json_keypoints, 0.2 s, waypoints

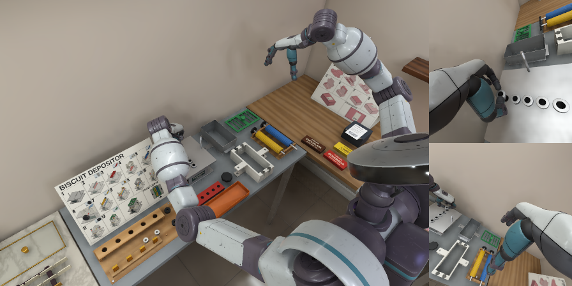R 623 -357 1395, 0 0 -100, 100 0 0, 119, tips 21 -14 152, 30 130 154, 6 130 155. L 877 20 969, -1 0 -100, -55 84 1, 9, tips 25 -37 134, 28 -78 136, 8 -55 84. Base. Camera 27 564 2052, 50 -47 -73, -66 -75 4
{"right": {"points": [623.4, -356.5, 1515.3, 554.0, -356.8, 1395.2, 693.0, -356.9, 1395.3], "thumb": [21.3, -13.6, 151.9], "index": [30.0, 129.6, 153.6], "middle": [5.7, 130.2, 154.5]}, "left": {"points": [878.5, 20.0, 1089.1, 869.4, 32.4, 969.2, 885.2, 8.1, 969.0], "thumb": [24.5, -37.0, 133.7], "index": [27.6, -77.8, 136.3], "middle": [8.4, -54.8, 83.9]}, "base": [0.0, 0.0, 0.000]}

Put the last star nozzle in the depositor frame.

{"right": {"points": [621.9, -355.8, 1516.9, 552.8, -356.0, 1396.7, 691.8, -356.1, 1397.1]}, "left": {"points": [878.0, 21.8, 1089.4, 872.7, 30.2, 969.4, 883.7, 13.5, 969.4], "thumb": [26.5, -54.0, 126.1], "index": [29.5, -61.9, 128.3], "middle": [8.4, -55.3, 83.6]}, "base": [0.1, 0.1, 0.000]}
